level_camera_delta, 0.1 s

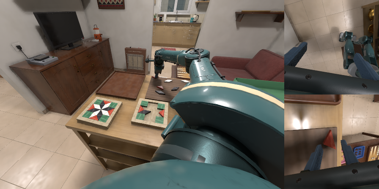R 115 419 762, -2 91 41, 0 -41 91, 43. L -436 91 -244, 0 100 0, 64 0 77, 110. Base. Head -50 40. Camera 470, 0 64 77, 100 0 0

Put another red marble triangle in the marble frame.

R499502505500500500460 L500500500 B500500500
